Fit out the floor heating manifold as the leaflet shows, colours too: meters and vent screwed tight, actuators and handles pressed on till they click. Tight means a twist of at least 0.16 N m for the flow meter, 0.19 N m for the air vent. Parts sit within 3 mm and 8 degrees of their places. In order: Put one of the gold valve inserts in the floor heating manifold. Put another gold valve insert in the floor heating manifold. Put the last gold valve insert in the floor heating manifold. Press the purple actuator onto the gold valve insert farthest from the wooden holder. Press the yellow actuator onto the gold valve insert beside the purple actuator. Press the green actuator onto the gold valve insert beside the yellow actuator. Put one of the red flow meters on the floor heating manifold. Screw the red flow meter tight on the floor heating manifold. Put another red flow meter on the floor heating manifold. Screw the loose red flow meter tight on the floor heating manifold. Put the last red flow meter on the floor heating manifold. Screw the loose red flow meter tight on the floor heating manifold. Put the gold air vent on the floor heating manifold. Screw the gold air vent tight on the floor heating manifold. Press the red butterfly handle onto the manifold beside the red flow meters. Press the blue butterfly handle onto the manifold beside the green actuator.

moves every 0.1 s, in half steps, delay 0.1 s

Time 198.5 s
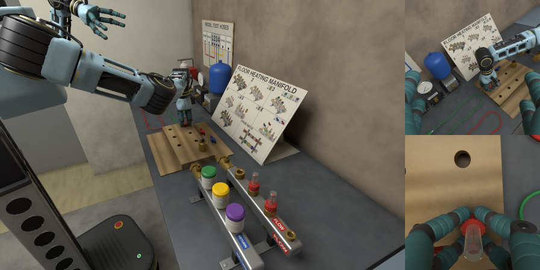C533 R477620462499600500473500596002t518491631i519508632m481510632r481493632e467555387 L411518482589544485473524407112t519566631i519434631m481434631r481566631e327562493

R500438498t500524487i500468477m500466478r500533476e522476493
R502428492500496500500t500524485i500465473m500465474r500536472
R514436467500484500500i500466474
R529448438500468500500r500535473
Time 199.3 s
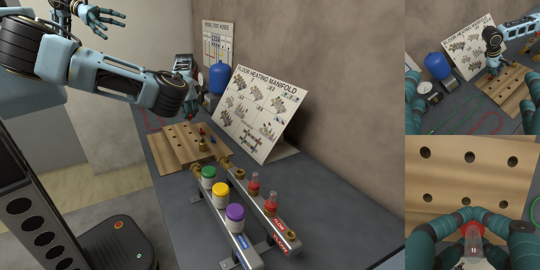C533 R485603446500600502447499585000t519496629i519506630m481506630r481496631e477549372 L411518482589543485473524407112t519566631i519434631m481434631r481566631e327562493

R556492381498440500500
R556492381498440502500
R558490381498438502500
R558490383498438500500
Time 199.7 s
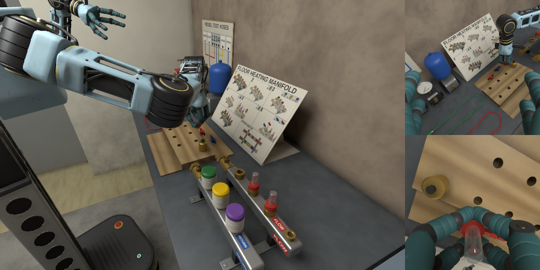C533 R495601426500600501421499561000t519496629i519506630m481506630r481496631e482546353 L411518482589543485473524407112t519566631i519434631m481434631r481566631e327562493

R558490383498440500500
R556490383498440500500
R556490383500440500500
R556492383500440500500
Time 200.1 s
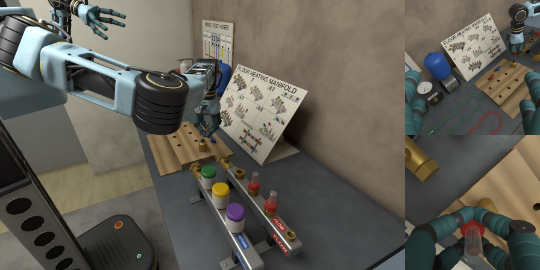C533 R505599406500600501404499528000t519496629i519506630m481506630r481496631e481539335 L411518482589543485473524407112t519566631i519434631m481434631r481566631e327562493

R556490383500440500500
R554490383498440500500
R554490383498440498500
R554490385500440498500
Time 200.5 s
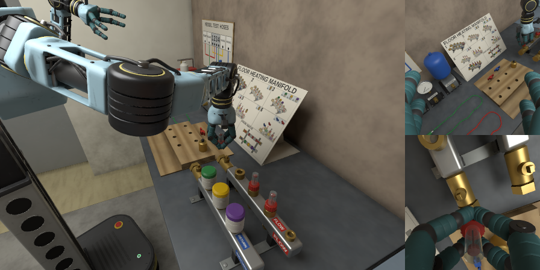C533 R514598386499600501400500492000t519496629i519506630m481506630r481496631e477531322 L411518482589543485473524407112t519566631i519434631m481434631r481566631e327562493

R554490387500442500500
R551494395500446500500
R538508422500460500500
R522522455500476498500
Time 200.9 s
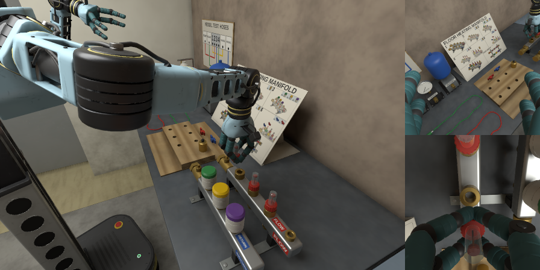C533 R524596367499600501409500459000t519496629i519506630m481506630r481496631e473524313 L411518482589543485473524407112t519566631i519434631m481434631r481566631e327562493

R507522480
R502514494498496498500
hold
R498502500
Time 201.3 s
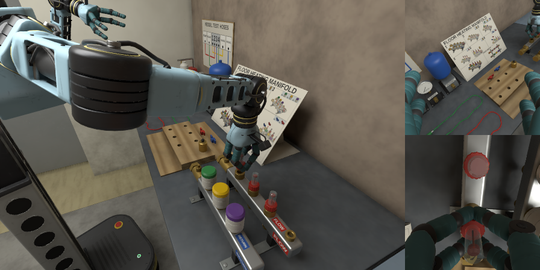C533 R526599363500600501412500453000t519496629i519506630m481506630r481496631e472523312 L411518482589544485473524407112t519566631i519434631m481434631r481566631e327562493

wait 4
R496502500
hold
hold
hold
R498508502
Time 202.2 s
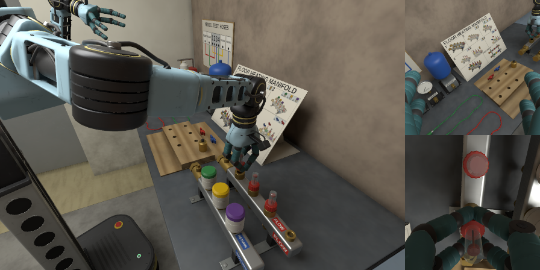C533 R526599363500600500412500453000t519496629i519506630m481506630r481496631e472523312 L411518482589544485473524407112t519566631i519434631m481434631r481566631e327562493

R500514502
R500520502
R498520500
R498514500
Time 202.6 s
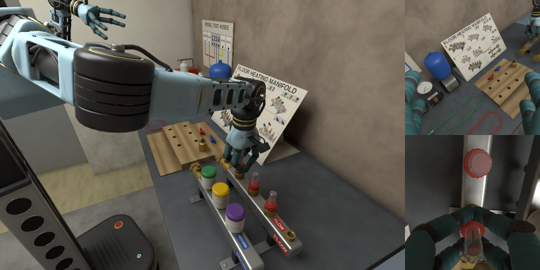C533 R526602363500600500412500453000t519496629i519506630m481506630r481496631e473524313 L411518482589544485473524407112t519566631i519434631m481434631r481566631e327562493

R498508498
hold
hold
hold
R498504498500546500500
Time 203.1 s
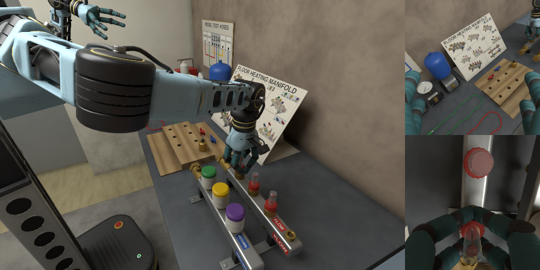C533 R526603363500600500412500453000t519496629i519506630m481505630r481496631e473525313 L411518482589544485473524407112t519566631i519434631m481434631r481566631e327562493

R498504498500590500500
R498504498500622500500
R498504498500632500500
R498504498500636500500
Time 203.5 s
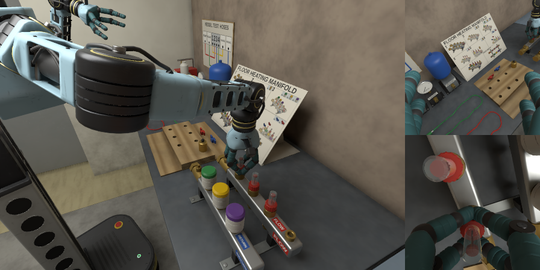C533 R526603363500600501400500502000t519496629i519506630m481505630r481496631e473525313 L411518482589544485473524407112t519566631i519434631m481434631r481566631e327562493

R498504498500636500500
R498504498500636502500
R498504498500636502500
R498504498500636502500
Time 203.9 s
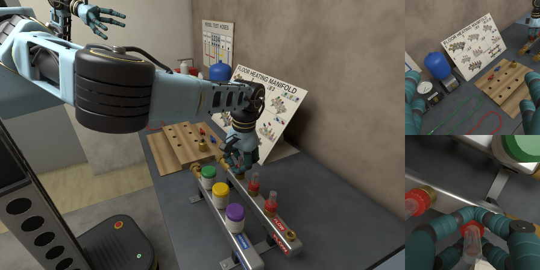C533 R526603363500600501433500574000t519496629i519506630m481506630r481496631e473525313 L411518482589544485473524407112t519566631i519434631m481434631r481566631e327562493

R498504498500636500500
R498504498500636500500
R498504498500638500500
R498504498500638502500
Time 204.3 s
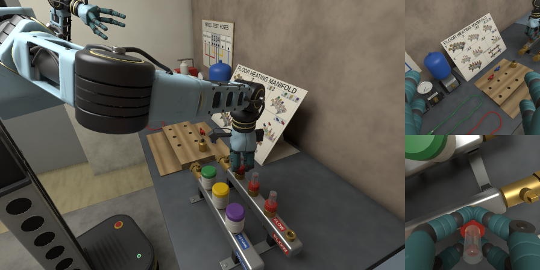C533 R526603363501600501508499600000t519496629i519506630m481506630r481496631e473525313 L411518482589544485473524407112t519566631i519434631m481434631r481566631e327562493

R498504498500636502500
R498504498500636502500
R498504498500636500500
R498504500500636500500
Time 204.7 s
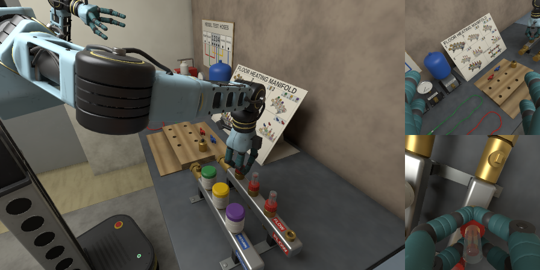C533 R526603363500600501578500562000t519496629i519506630m481506630r481496631e473525313 L411518482589544485473524407112t519566631i519434631m481434631r481566631e327562493

R498504500500636500500e504496502
R498504500500636502500
R498504498500636502500
R498504498500636500500
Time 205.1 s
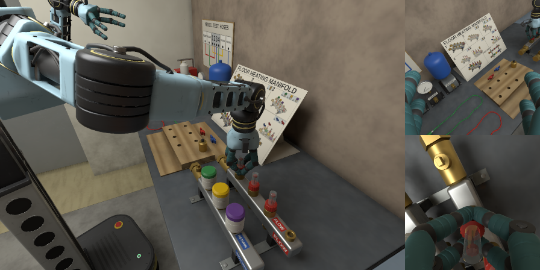C533 R526603363500600501599500486000t519496629i519506630m481506630r481496631e473525313 L411518482589544485473524407112t519566631i519434631m481434631r481566631e327562493

R498504498500636500500
R498504498500636500500
R498504498500636500500
R498504500500636500500
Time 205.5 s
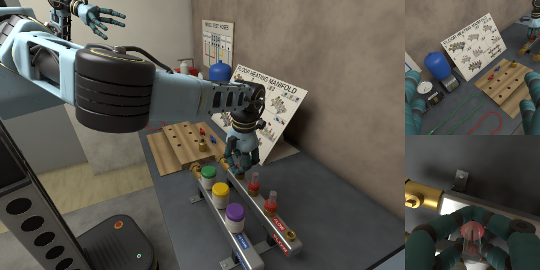C533 R526603363500600501558500418000t519496629i519506630m481506630r481496631e473525313 L411518482589544485473524407112t519566631i519434631m481434631r481566631e327562493

R498504500500636500500
R498504498500636500500
R498504498500630502500
R498504498500592502500
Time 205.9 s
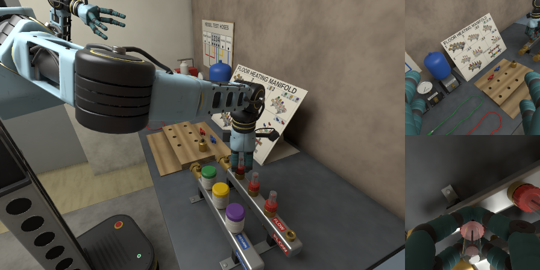C533 R526603363500600501481501402000t519496629i519505630m481505630r481496631e473525313 L411518482589544485473524407112t519566631i519434631m481434631r481566631e327562493

hold
hold
hold
hold
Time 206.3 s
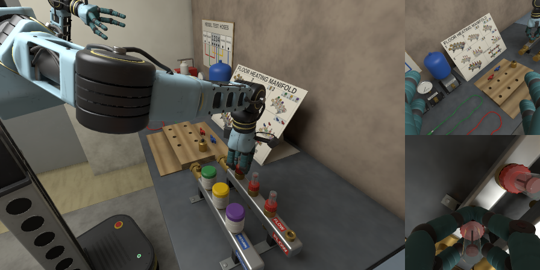C533 R526603363500600501452501412000t519496629i519505630m481505630r481496631e473525313 L411518482589544485473524407112t519566631i519434631m481434631r481566631e327562493

R498504500500498500500t499521487i500467475m500467475
R498504498500494500500t499514492i500476484m500475484r500525483
R498504498500492500500t499499499i500495496m500494496r500505495
R498504498500484500500t499489502i500509501m500509501r500490500
R498504500500448500500t499488502i500511501m500511501r500489500
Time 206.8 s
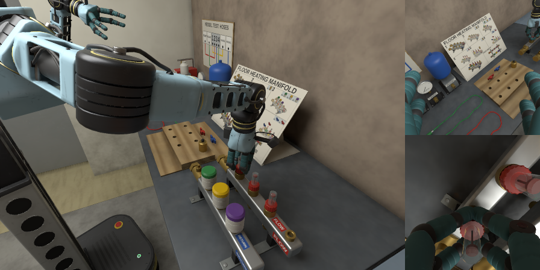C533 R526603363500600501454501411000t519495629i519506630m481506630r481495631e473525313 L411518482589544485473524407112t519566631i519434631m481434631r481566631e327562493

R498502500500406500500t499489502i500511502m500512502r500489501
R500500500500378498500i500508501m500507501r500491501
R500500500500366498500t500499500i500503500m500502500r500497500
R498500498500364498500
